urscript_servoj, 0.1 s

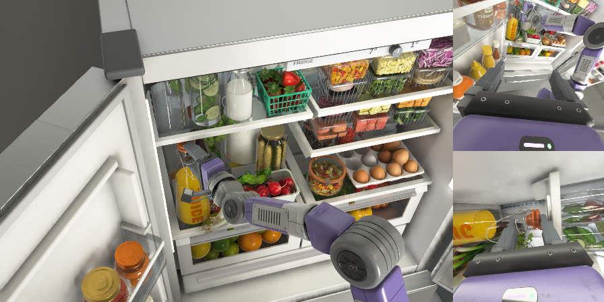R joints -14 23 -32 96 24 -28 62, 652 -401 268, 90 -42 -11, 10 -5 99, 48. L joints -39 -21 -25 108 29 63 125, 326 99 377, 30 -85 -43, -89 -41 20, 94. Torso joints 373. Camera 170 217 1073, 37 -60 -71, -86 -51 -1
servoj([-0.2515, 0.4028, -0.5516, 1.6676, 0.4275, -0.4803, 1.0758]) # right
rq_move(126) # right
servoj([-0.6888, -0.3714, -0.4422, 1.8892, 0.5018, 1.1061, 2.1796]) # left
rq_move(0) # left
set_torso([0.373])

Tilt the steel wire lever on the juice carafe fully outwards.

servoj([-0.2773, 0.3956, -0.5739, 1.6659, 0.4729, -0.4470, 1.0351]) # right
rq_move(118) # right
servoj([-0.6888, -0.3710, -0.4420, 1.8877, 0.5018, 1.1069, 2.1803]) # left
